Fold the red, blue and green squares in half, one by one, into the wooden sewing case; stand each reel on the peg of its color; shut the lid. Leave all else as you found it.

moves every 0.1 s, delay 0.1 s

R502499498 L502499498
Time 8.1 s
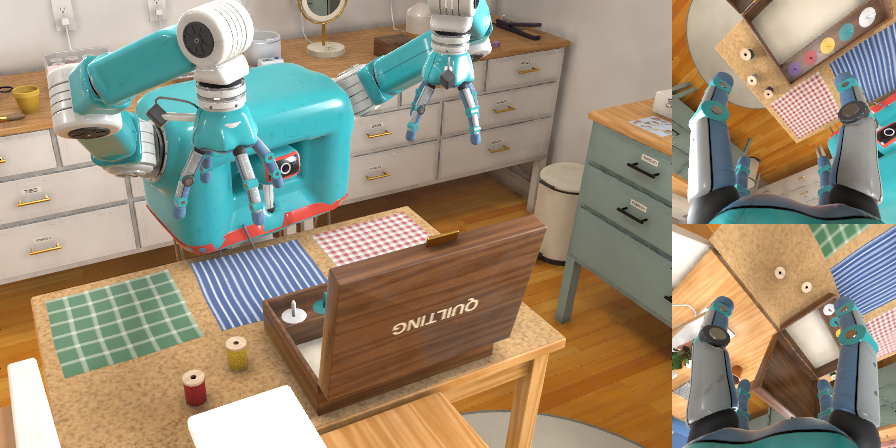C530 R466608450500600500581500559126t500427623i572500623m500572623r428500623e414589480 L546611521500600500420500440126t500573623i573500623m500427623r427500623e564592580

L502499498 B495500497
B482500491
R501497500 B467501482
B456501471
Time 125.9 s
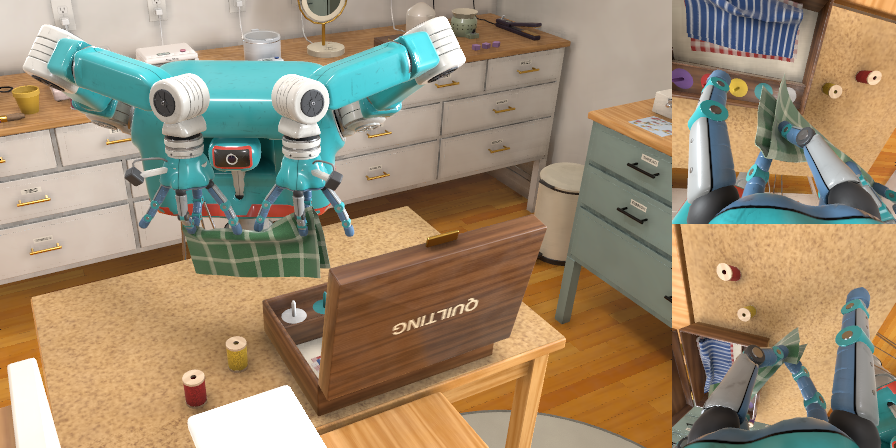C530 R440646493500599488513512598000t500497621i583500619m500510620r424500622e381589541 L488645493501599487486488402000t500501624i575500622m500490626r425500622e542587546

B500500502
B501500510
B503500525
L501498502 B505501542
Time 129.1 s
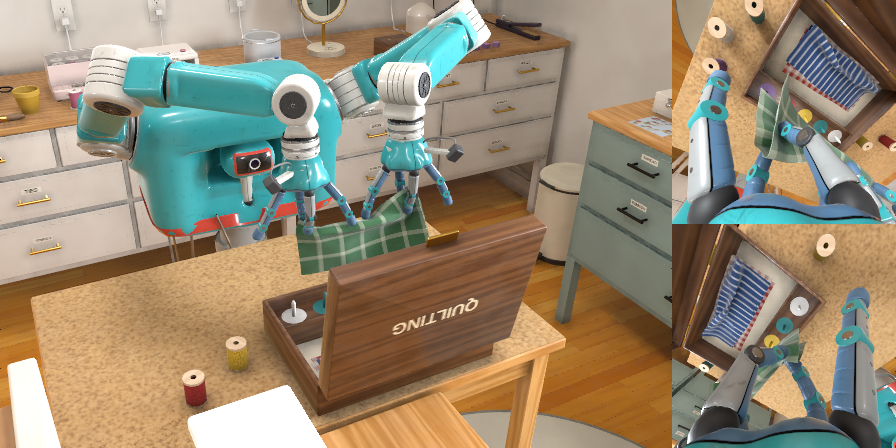C530 R488646492505599489472512595000t500497621i583500619m500510620r424500622e415590511 L532645511506599489529487405000t500500624i575500622m500490626r425500622e559587582

hold
hold
R501500499
hold
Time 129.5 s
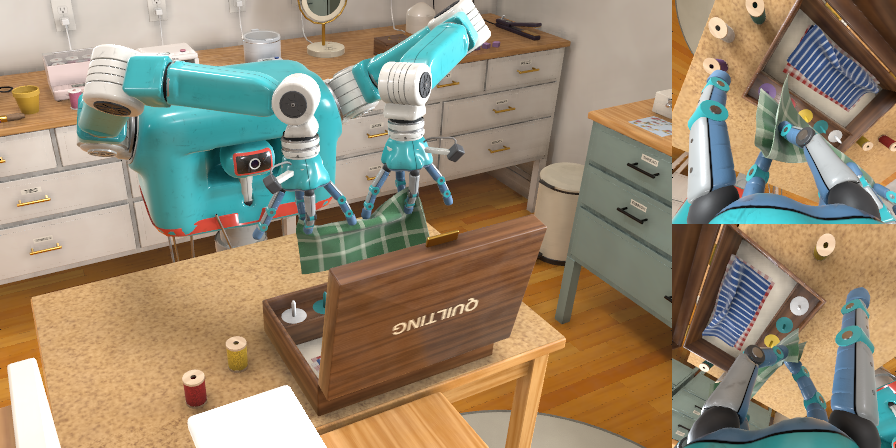C530 R488645492505599489472512595000t500497621i583500619m500510620r424500622e415590511 L532645511506599489529487405000t500500624i575500622m500490626r425500622e560587582

hold
hold
hold
hold
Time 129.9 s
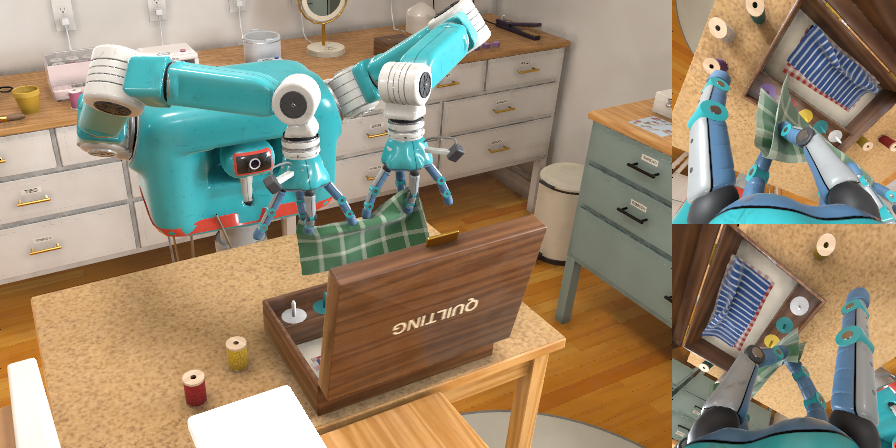C530 R488646492505599489472512595000t500497621i583500619m500510620r424500622e415590511 L532645511506599489529487405000t500500624i575500622m500490626r425500622e560587582

R503501495498500499500 L502502496503500501500
R505504491496500498500 L503505494506500503500
R507506488495500497500 L504507492508500504500
R507506487494500497500 L504508492508500504500
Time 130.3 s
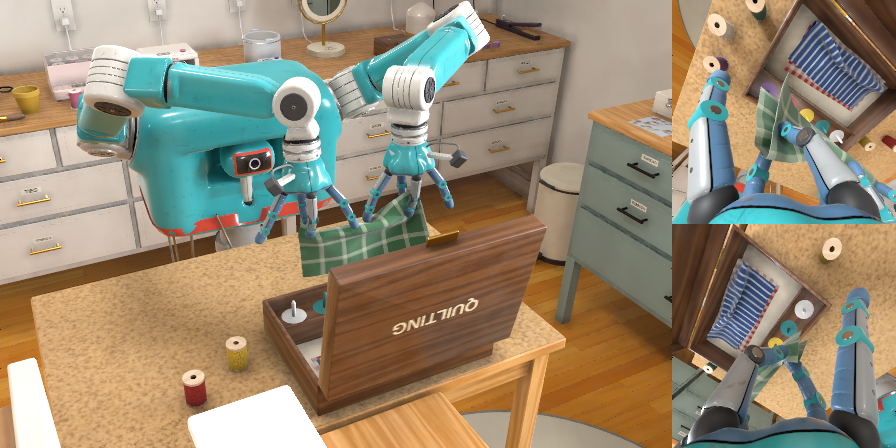C530 R489647490507599485472516595000t500497621i583500619m500510620r424500622e415590511 L532646510503600494529493404000t500500624i575500622m500490626r425500622e559589580

R507506487494500497500 L504507492508500504500
R507506487494500497500 L504508492509500505500
R507508487494500497500 L504509492509500504500
R507510488494500497500 L504512492508501504500
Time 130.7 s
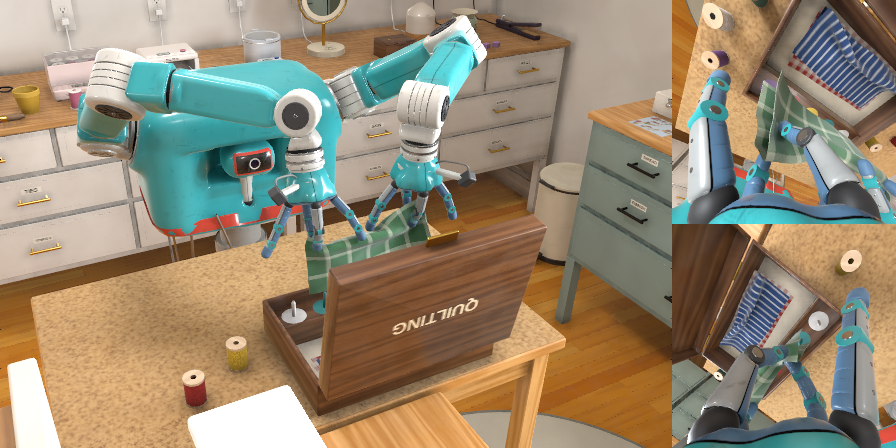C530 R492650484512596476473526593000t500497621i583500619m500510620r424500622e416591510 L534650507496600507529508405000t500501624i575500622m500490626r425500622e557594573

R505516491494499498500 L503518494508501504500
R504521493494499499500 L503524495508501503500
R503525495495498499500 L502527496507500502500
R502526497496498499500 L501528497506501502500
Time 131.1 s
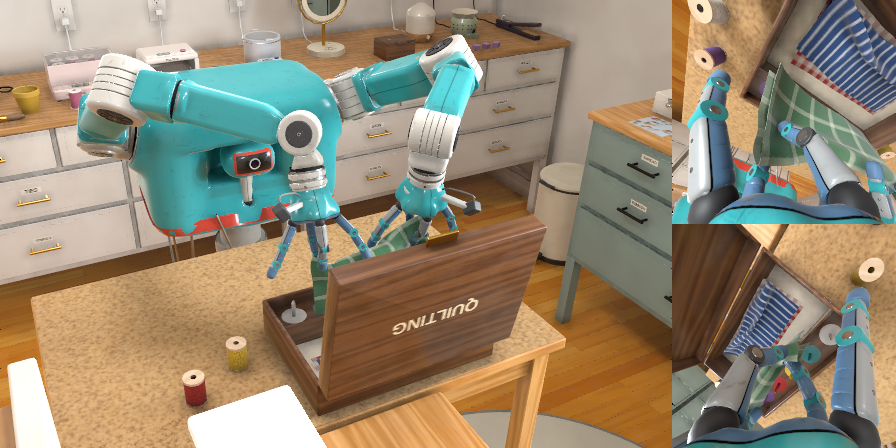C530 R494657481515594468473535590000t500497621i583500619m500510620r424500622e417593510 L535658505491598519527520406000t500501624i575500622m500490626r425500622e555601566

R502525499497498500500 L501526498505501502500
R502521499497498500500 L502522498505501502500
R501512499 L502513499
L501504499
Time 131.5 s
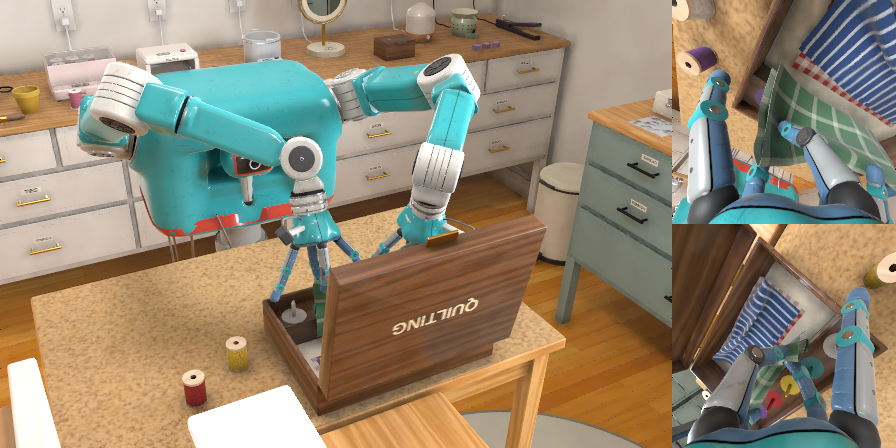C530 R495667480516592464470539587000t500497621i583500619m500510620r424500622e419596508 L535669505489596526525528407000t500501624i575500622m500490626r425500622e553608561

hold
R501499499
hold
L500500499
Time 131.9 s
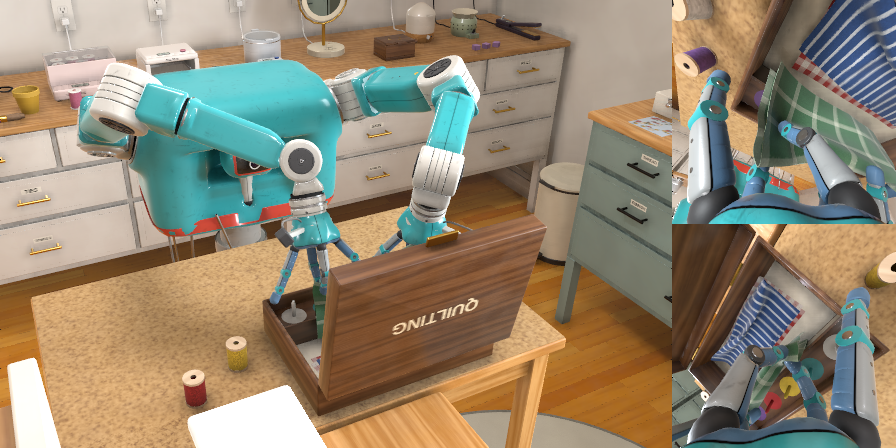C530 R495668480516592464470539587000t500497621i583500619m500510620r424500622e419596508 L535669505489596526525528407000t500501624i575500622m500490626r425500622e553609561

R501500499 L500500499
R502500498 L500501498
hold
hold
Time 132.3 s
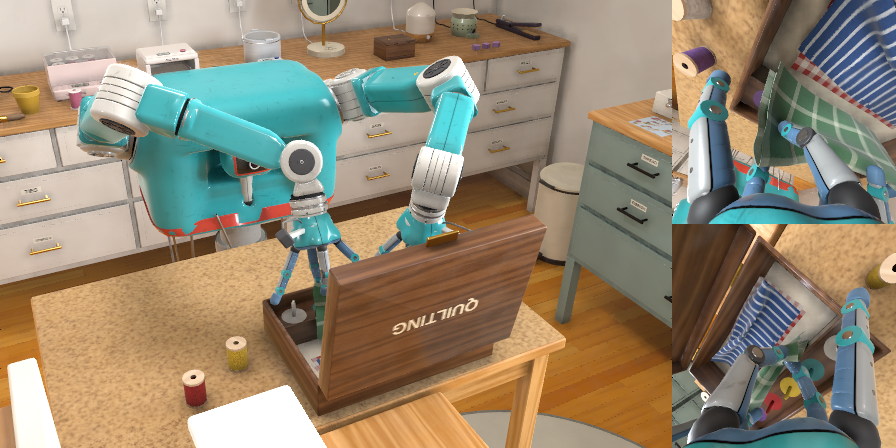C530 R495668480516592464470539587000t500497621i583500619m500510620r424500622e419597508 L535669505489596526525528407000t500501624i575500622m500490626r425500622e553609561

L501499499
hold
hold
hold
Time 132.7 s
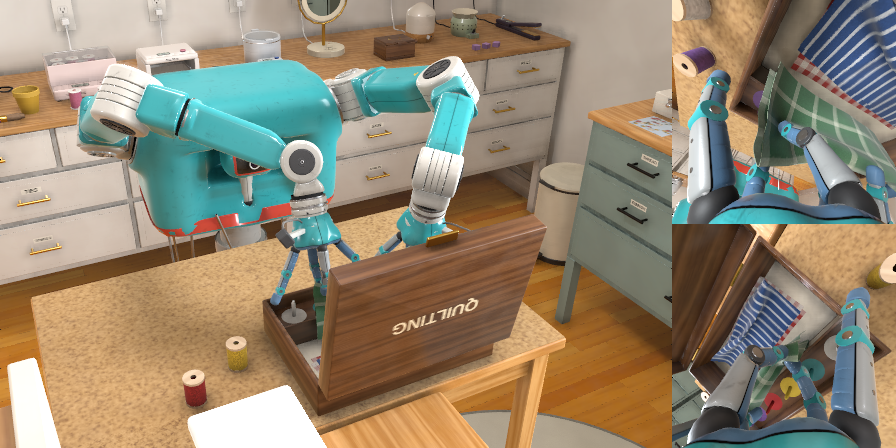C530 R495668480516592464470539587000t500497621i583500619m500510620r424500622e419597508 L535669505489596526525528407000t500501624i575500622m500490626r425500622e553609561

hold
R501506497499499501500 L502506497498500498500
R503512495498499502500 L503512494496501497500
R504515494498499503500 L504515493496501496500
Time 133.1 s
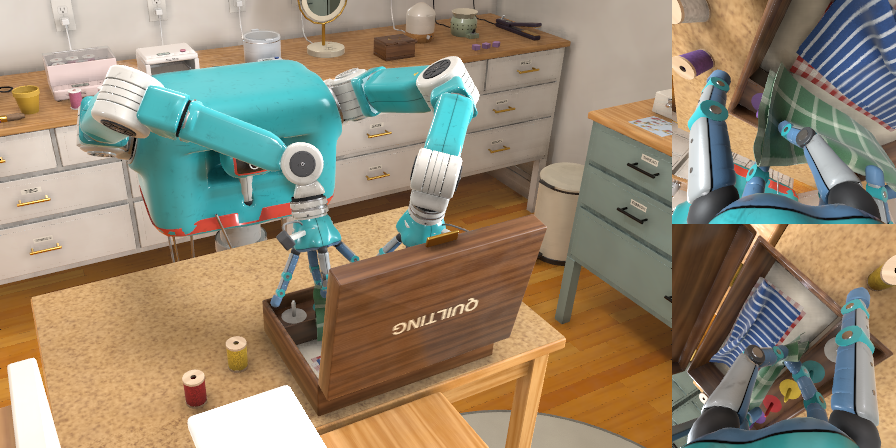C530 R495670479516592463469540586000t500497621i583500619m500510620r424500622e419597508 L535671504491597524525526407000t500501624i575500622m500490626r425500622e553610561

R504515494498499503500 L504514493495502495500
R503513493498499502500 L504512492494502495500
R504510493498499501500 L504508491494501496500
R505508492498499501500 L504506491495501496500
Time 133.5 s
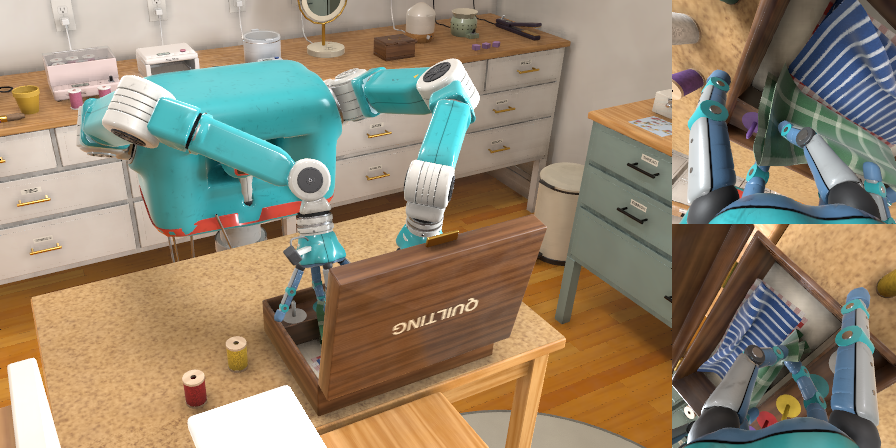C530 R496675477513591461467541585000t500497621i583500619m500510620r424500622e423601508 L537677501498599517524517404000t500501624i575500622m500490626r425500622e553611561

R504508492498499502500 L504505491495502495500
R504507492498500501500 L504504491495502495500
R505506492498500501500 L505504491494501496500
R505506492498500501500 L505504491494501496500e499495502
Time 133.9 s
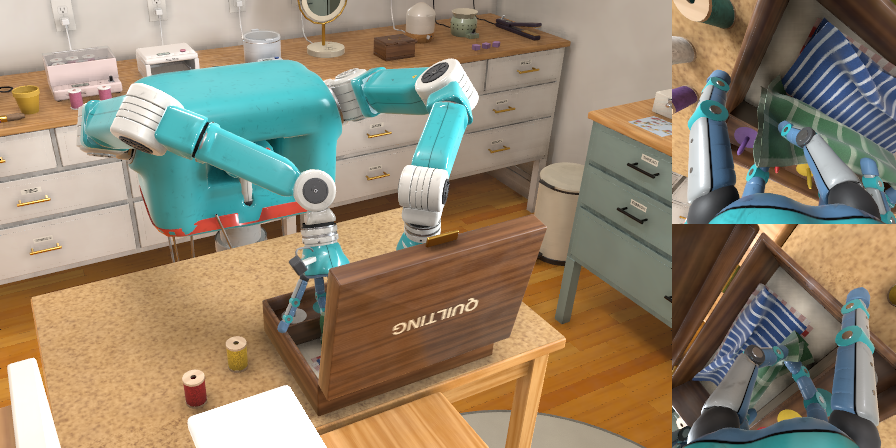C530 R498679474512590458465543583000t500497621i583500619m500510620r424500622e426605508 L538679497505599509523508403000t500501624i575500622m500490626r425500622e553611560

R505506492498500501500 L505504491495502496500
R505504491498500501500 L504503491495502496500
R505503491 L504502491495501496500
R505502491499500501500 L505501491495501496500
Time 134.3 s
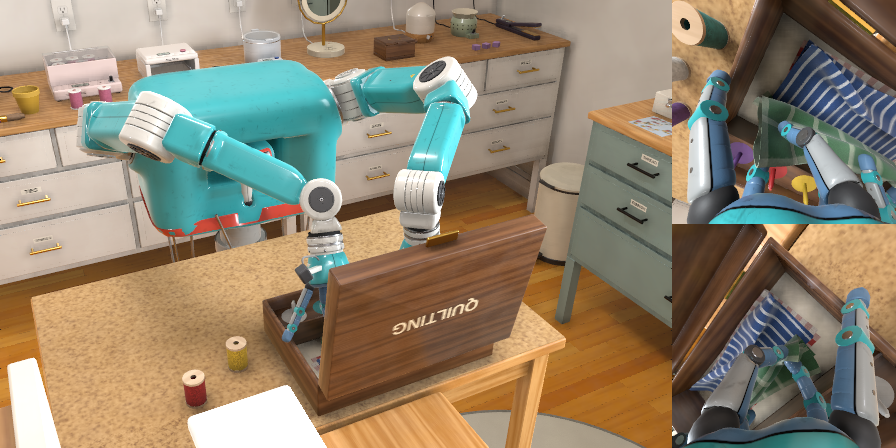C530 R500681470510589456464545582000t500497621i583500619m500510620r424500622e429608509 L540681493511599501521499402000t500500624i575500622m500490626r425500622e552610560

R504502491499500501500 L504501491495501496500
R505501491 L504501491495501497500
R505501491498501500500 L505500491495501497500
R505501491 L505500490495501497500
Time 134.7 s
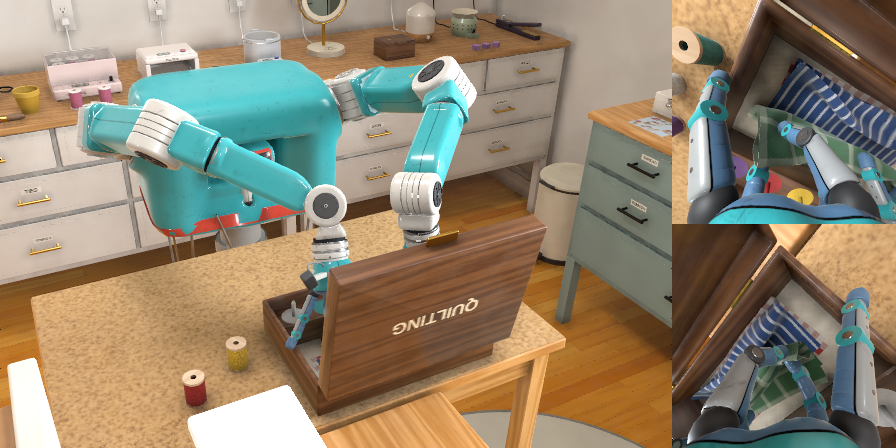C530 R502682467510589455464546581000t500497621i583500619m500510620r424500622e431611509 L542681490517598493520490402000t500500624i575500622m500490626r425500622e551609560

R505501491498500501500 L504500491495500497500
R504501491 L504501491496500497500
R504501492 L504501492496501497500
R503501495 L503500495
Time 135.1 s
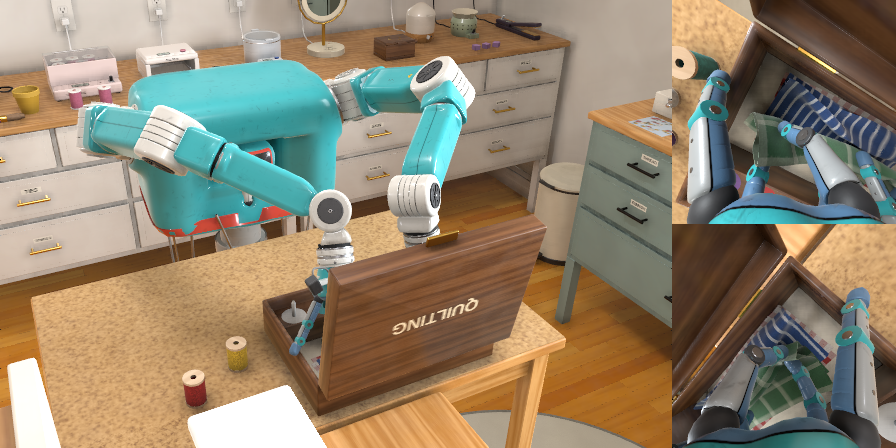C530 R503683463509588452464547580000t500497621i583500619m500510620r424500622e433614510 L544682486521597487518483403000t500500624i575500622m500490626r425500622e550609559

R502500498 L502499498499500499500
R501499499499500500500
R501499499
hold
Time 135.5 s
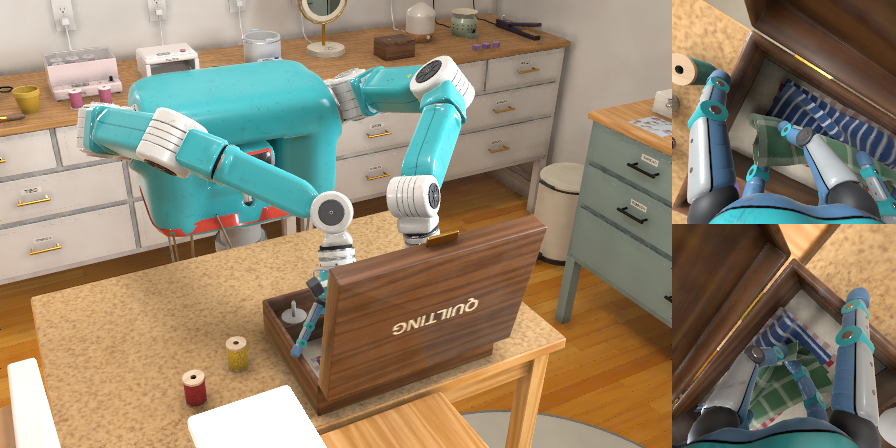C530 R504683462509587452464548580000t500497621i583500619m500510620r424500622e434616510 L544682485523596485518481403000t500500624i575500622m500490626r425500622e550609559

hold
hold
hold
L502500500
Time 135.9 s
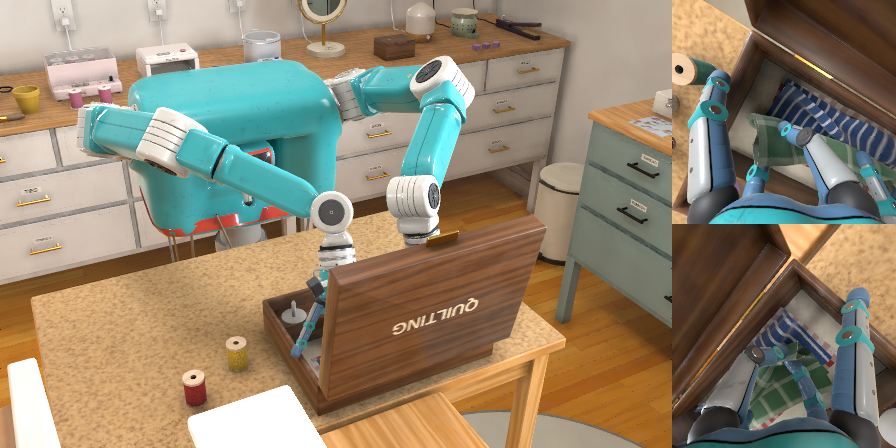C530 R504683462509587452464548580000t500497621i583500619m500510620r424500622e434615510 L544682485523596485518481403000t500500624i575500622m500490626r425500622e550609559

hold
hold
hold
hold
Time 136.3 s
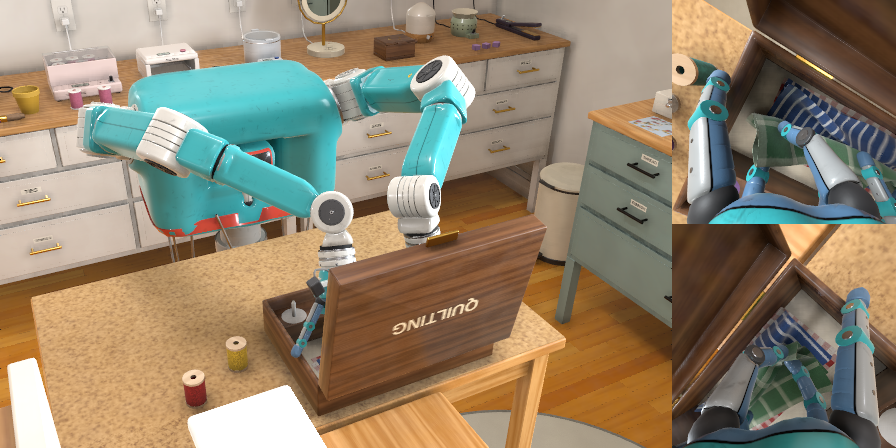C530 R504683462509587452464548580000t500497621i583500619m500510620r424500622e434615510 L545682485523596485518481403000t500500624i575500622m500490626r425500622e551609559

hold
hold
hold
hold
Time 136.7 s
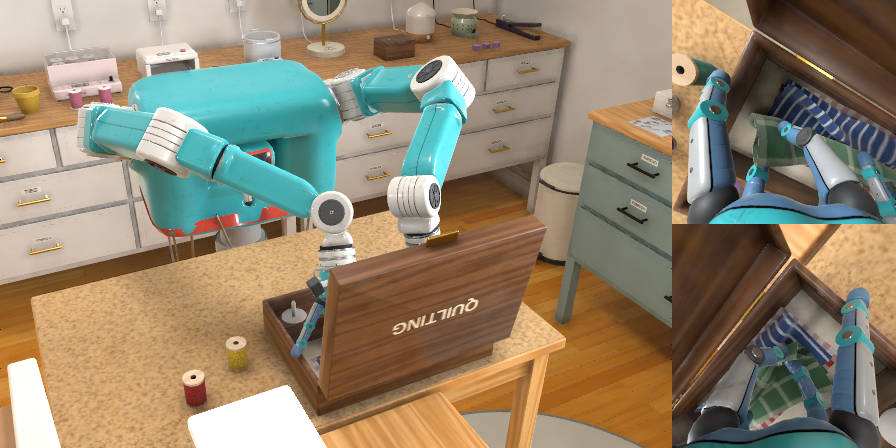C530 R504683462509587452464548580000t500497621i583500619m500510620r424500622e434615510 L545682485523596485518481403000t500500624i575500622m500490626r425500622e551609559

hold
hold
hold
Lt500486491m500524484
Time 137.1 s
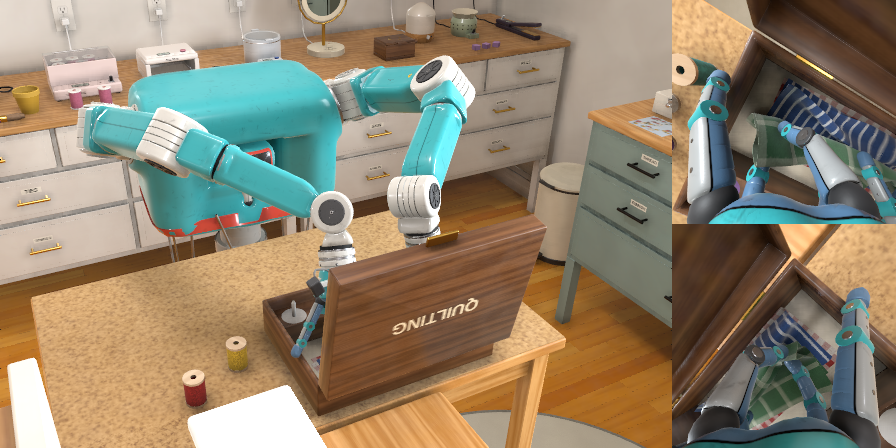C530 R504683462509587452464548580000t500497621i583500619m500510620r424500622e434615510 L545682485523596485518481403000t500500624i575500622m500490626r425500622e551609559

Rt500504497i504500497m500494497r496500498 Lt500492494i505500498m500518488r495500498
Rt500492500i510500493m500503501r488500493 Lt500507498i512500494m500503494r488500494
Rt500484502i509500493m500510503r484500490 Lt500517500i519500488m500491497r483500489
Rt500483502m500512504r489500493 Lt500520500i515500489m500489498r485500489
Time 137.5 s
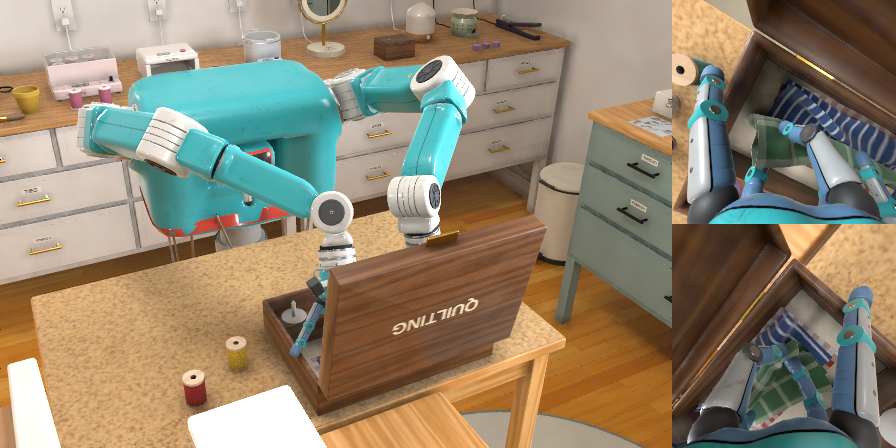C530 R504683462509587452464548580003t500494621i587500616m500510620r418500618e434615510 L545682485523596485518481403000t500504622i583500618m500490623r416500618e551609559

Rm500509503r490500492 Lt500516501m500488501
Ri504500497r493500494 Lt500507500i505500495m500494501r493500494
Rt500499500 Lt500501500i503500497r497500497
Rr497500498 Li503500497r497500497
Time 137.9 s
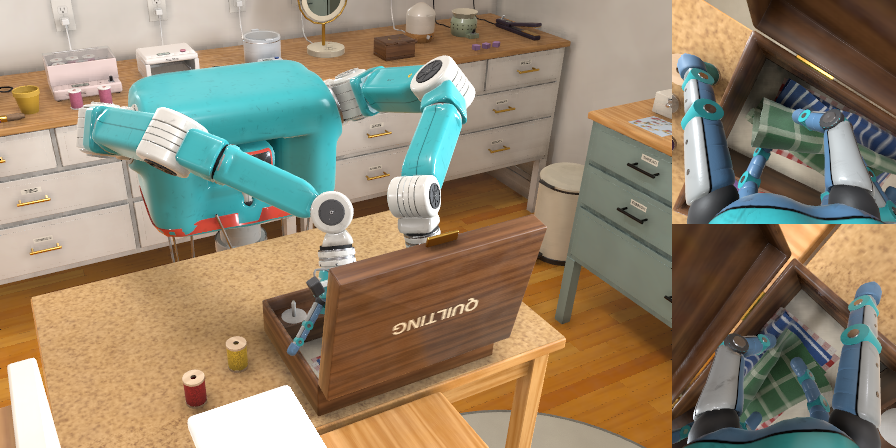C530 R504683462509587452464548580028t500479623i590500614m500520623r406500610e434615510 L545682485523596485518481403028t500522623i593500612m500480623r406500611e551609559

Ri503500497 L500500499
Ri503500497 Li505500495r498500498
Ri503500497
Ri502500498
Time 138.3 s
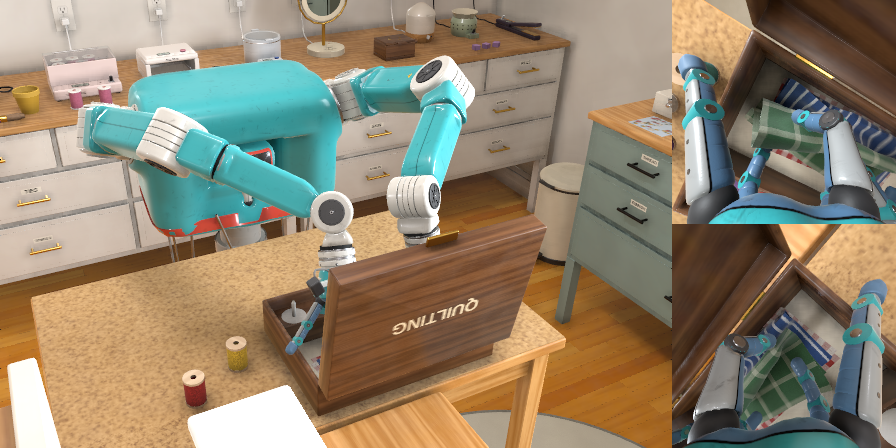C530 R504683462509587452464548580028t500479623i591500613m500521623r403500608e434615510 L544682485523596485518481403028t500521623i593500612m500480623r407500611e550609559

Li503500497r498500498
Li503500497
Ri504500497 Lr498500498
R500499499501500500500 L501499499t500497500m500503500r495500496
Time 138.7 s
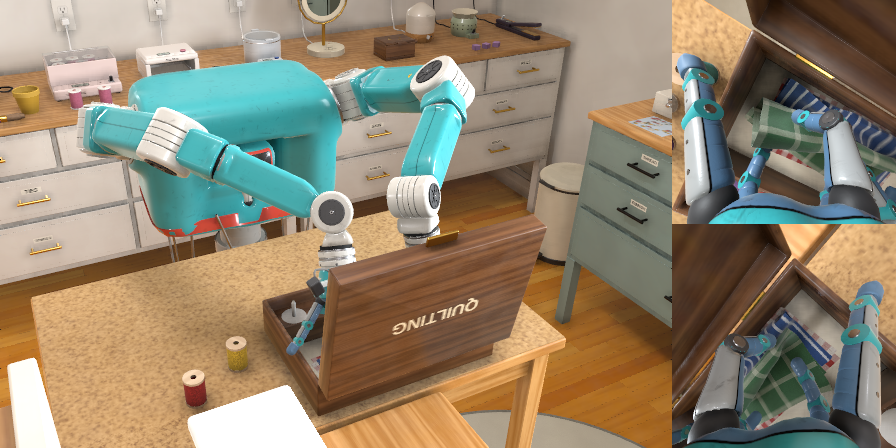C530 R504683462509587452464548580028t500479623i590500614m500521623r404500608e434615510 L544682485523596485518481403028t500521623i593500612m500480623r408500613e550609559

R498491500503500499500 L500494500501500501500t500495500m500505500
R496480501505500499500i503500497 L498489501502500501500t500495500m500505500
R491471505506500498500i503500497 L498491501502500501500t500495500m500505500
R486468508508500498500i503500497 Lt500495500m500505500
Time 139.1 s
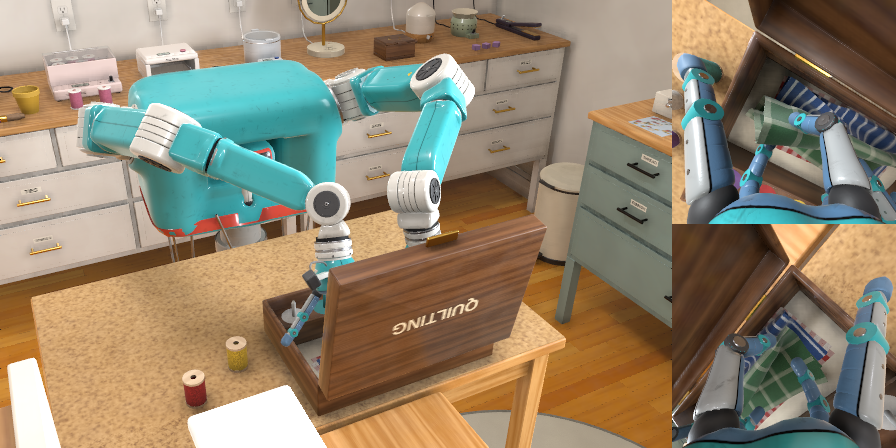C530 R502677463510589456465544582028t500479623i593500611m500521623r404500608e432613509 L544679486522597487518483403019t500516623i593500612m500484623r405500610e550608560

R481470512508501499500 L501499499t500495500m500505500
R478473515508502499500 Lt500495500m500506500
R476475517507503499500e472472498 Lt500495500m500506500
R475476517507503500500 Lt500495500m500506500
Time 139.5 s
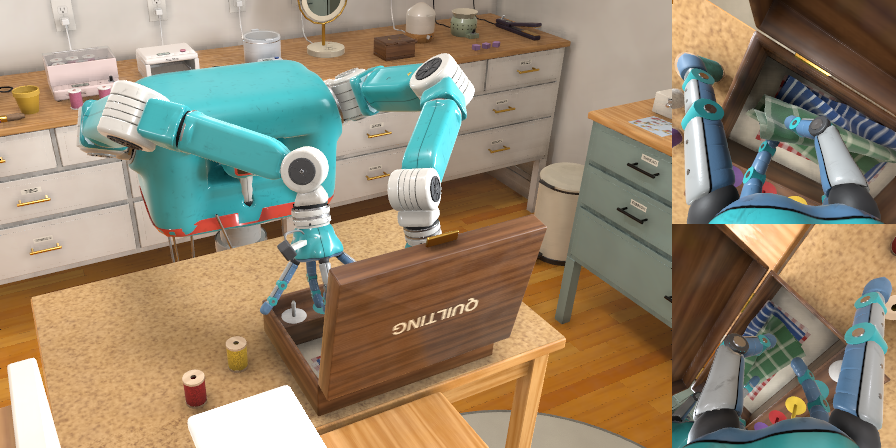C530 R493665469512593466467536588028t500479623i593500611m500521623r404500608e421602506 L544679486521597487518483403007t500510623i593500612m500489624r404500609e550608560

R475477517507503500500 Lt500495500m500506500
R476478517507503500500 Lt500495500m500507501
R480481514506503500500 Lt500494500m500508501
R485486510505502500500 Lt500493499m500510499
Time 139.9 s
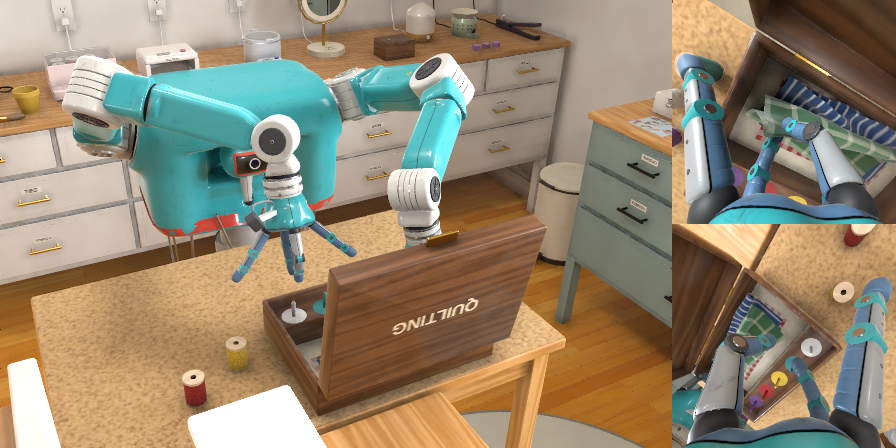C530 R482655477511596475472528592028t500479623i593500611m500521623r404500608e409593506 L544679486521597487518483403000t500506625i593500612m500492627r404500609e550608559

R492492505 Lt500494497i503500497m500512496
Lt500488493i501500499m500522490r501500501
Lt500483489i499500501m500529484r504500504
Lt500481488i496500503m500529483r507500506
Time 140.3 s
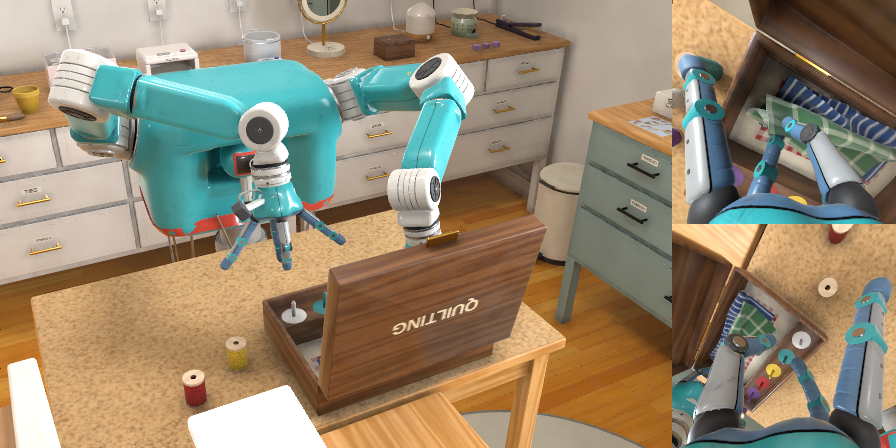C530 R479653479511597478473525593028t500479623i593500611m500521623r404500608e404590506 L544679486521597487518483403000t500506626i592500612m500493628r405500610e550608560

Li496500503m500529483
Li496500503r506500504
Li495500503r505500503
Lr504500503
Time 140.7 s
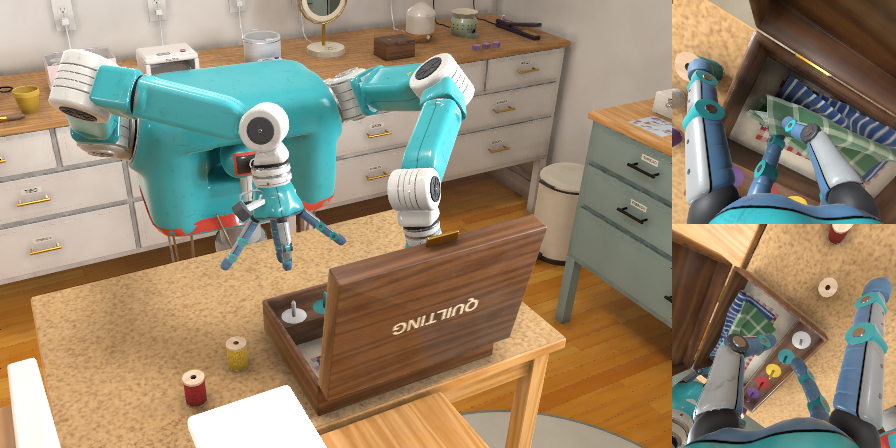C530 R479653479511597478473524593028t500479623i593500611m500521623r404500608e404590506 L544679486521597487518483403000t500507626i588500616m500494628r413500616e550608560

Li497500502r506500503
Li496500502r505500503
Li496500502r503500502
Lr504500502
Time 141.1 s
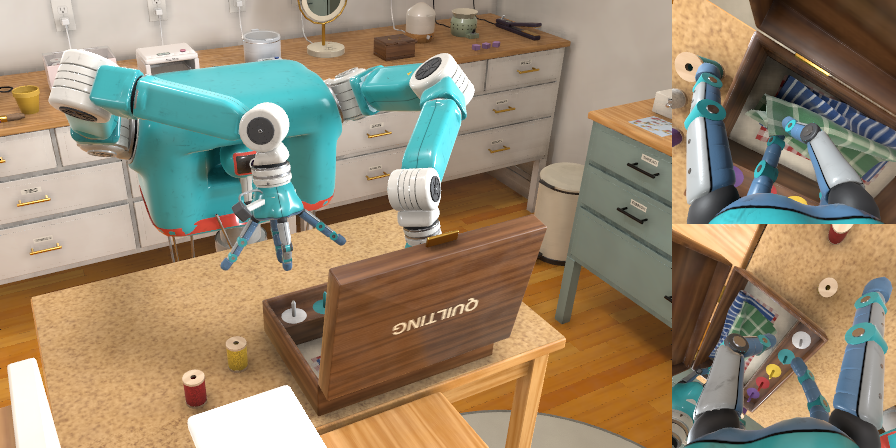C530 R479653479511597478473524593028t500479623i593500611m500521623r404500608e404590506 L544679486521597487518483403000t500507626i582500619m500494628r419500619e550608560

Li496500502r503500501
Li496500502r501500500
Lr502500501
Lr503500501
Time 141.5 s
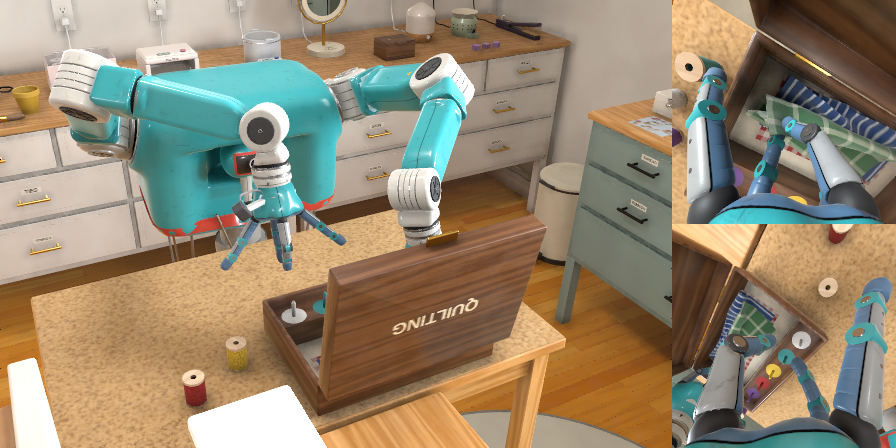C530 R479653479511597478473524593028t500479623i593500611m500521623r404500608e404590506 L544679486521597487518483403000t500507626i578500621m500494628r421500620e550608560

Li498500501
hold
hold
hold
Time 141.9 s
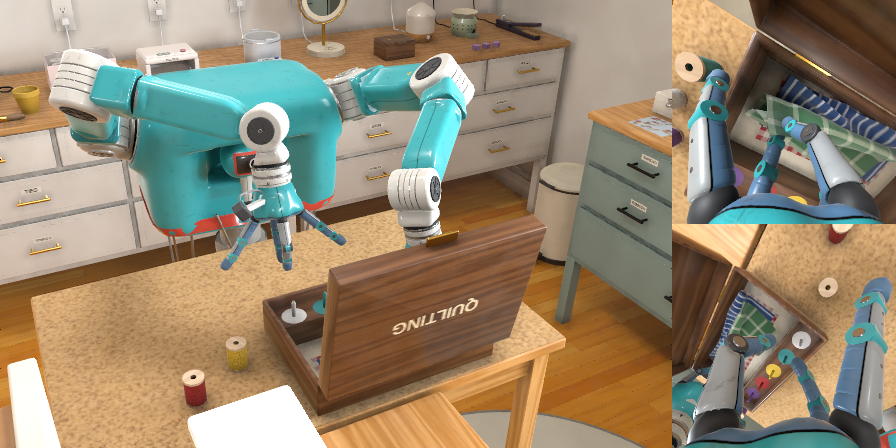C530 R479653479511597478473524593028t500479623i593500611m500521623r404500608e404590506 L544679486521597487518483403000t500507626i576500622m500494628r425500622e550608560

hold
hold
hold
hold
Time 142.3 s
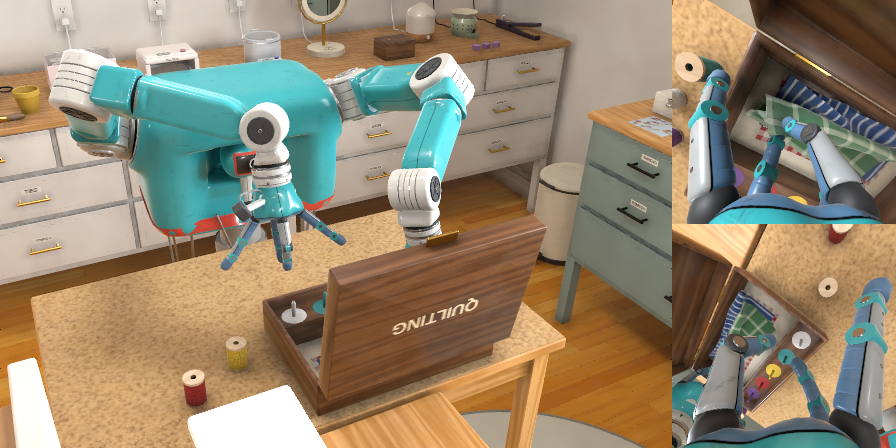C530 R479653479511597478473524593028t500479623i593500611m500521623r404500608e404590506 L544679486521597487518483403000t500507626i576500622m500494628r425500622e550608560

hold
hold
hold
hold
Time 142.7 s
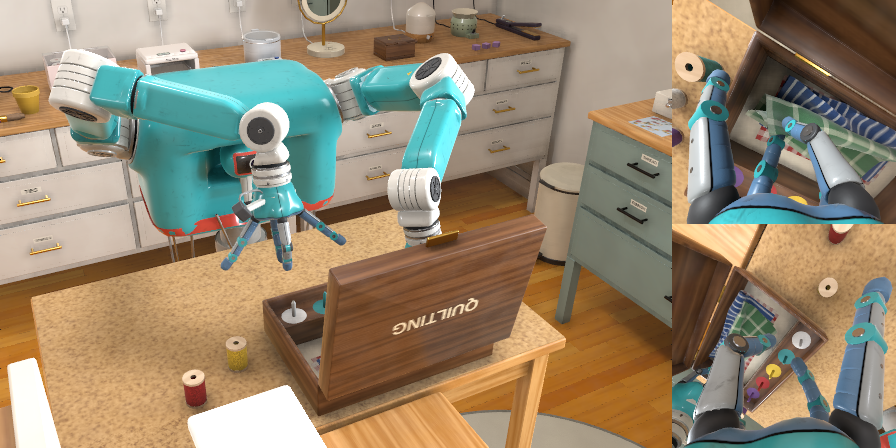C530 R479653479511597478473524593028t500479623i593500611m500521623r404500608e404590506 L544679486521597487518483403000t500507626i576500622m500494628r425500622e550608560

hold
hold
hold
hold
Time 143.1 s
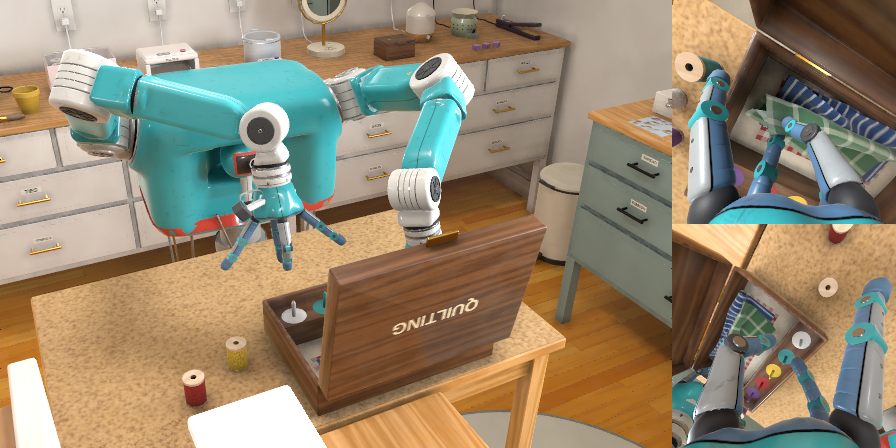C530 R479653479511597478473524593028t500479623i593500611m500521623r404500608e404590506 L544679486521597487518483403000t500507626i576500622m500494628r425500622e550608560

hold
hold
hold
hold
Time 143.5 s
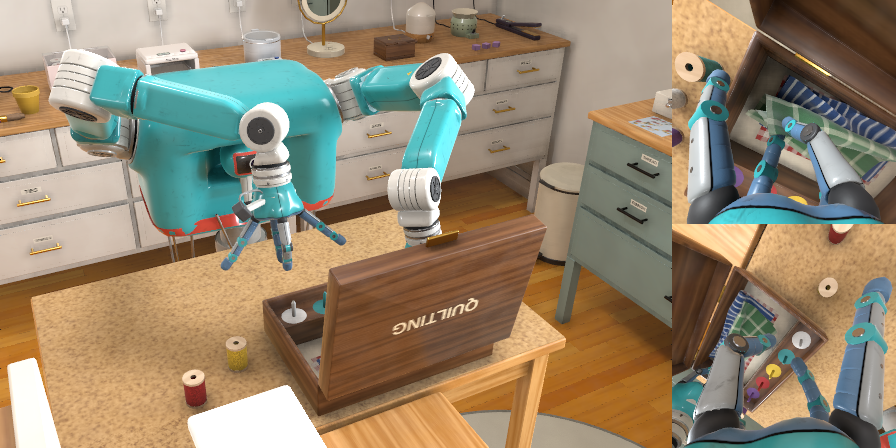C530 R479653479511597478473524593028t500479623i593500611m500521623r404500608e404590506 L544679486521597487518483403000t500506626i576500622m500494628r425500622e550608560

hold
hold
hold
hold
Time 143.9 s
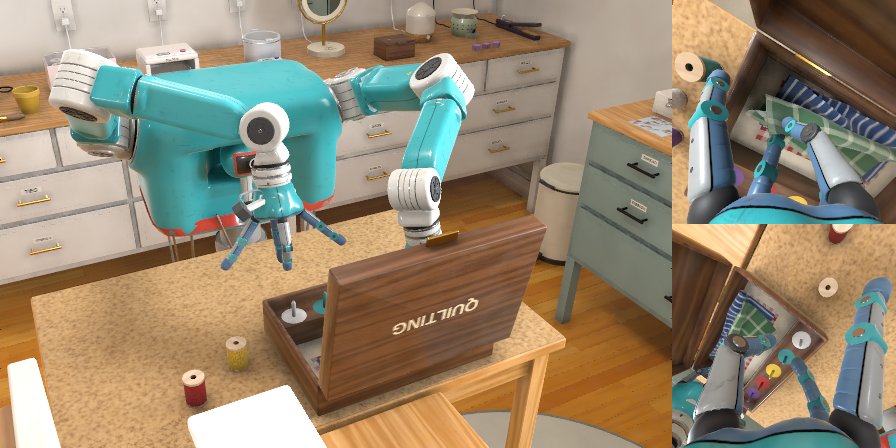C530 R479653479511597478473524593028t500479623i593500611m500521623r404500608e404590506 L544679486521597487518483403000t500506626i576500622m500494628r425500622e550608560

hold
hold
hold
hold
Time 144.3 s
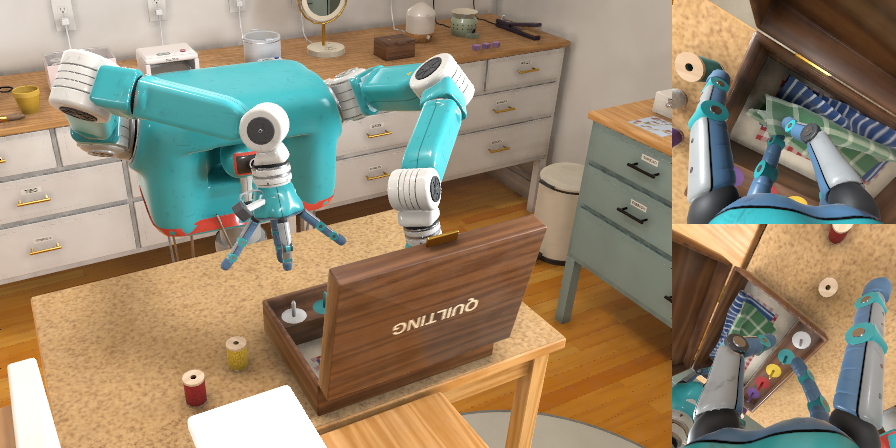C530 R479653479511597478473524593028t500479623i593500611m500521623r404500608e404590506 L544679486521597487518483403000t500506626i576500622m500494628r425500622e550608560

L499496501502499502500
L497492503504498503500
L497489503504498504500
L497488503504498504500
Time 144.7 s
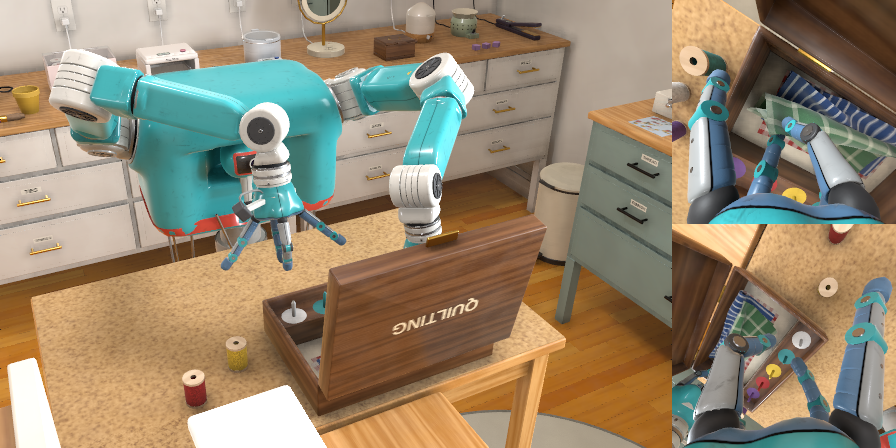C530 R479653479511597478473524593028t500479623i593500611m500521623r404500608e404590506 L543677487519598491520487403000t500506626i576500622m500494628r425500622e550608560

L497488503505498504500
L497488503505498505500
L497489504505498505500
L497489504505498504500
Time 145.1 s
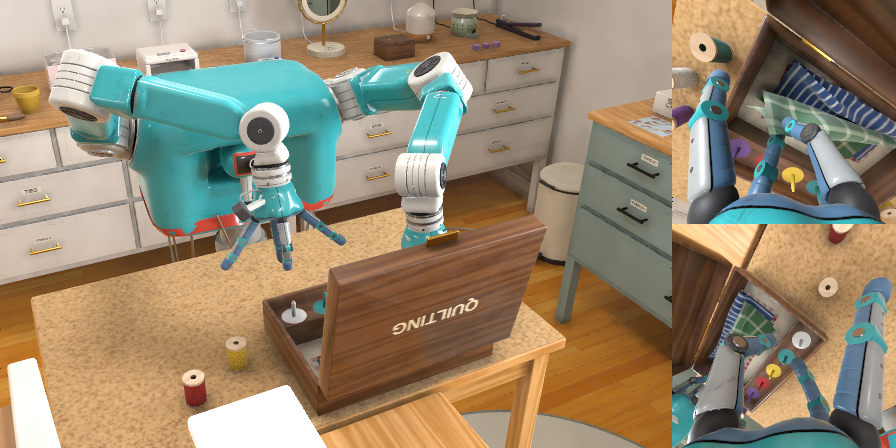C530 R479653479511597478473524593028t500479623i593500611m500521623r404500608e404590506 L541671489512599498524495403000t500506626i576500622m500494628r425500622e549607559

L496490503505498504500
L496491504505498504500
L496493505505498504500
L496495505505498504500
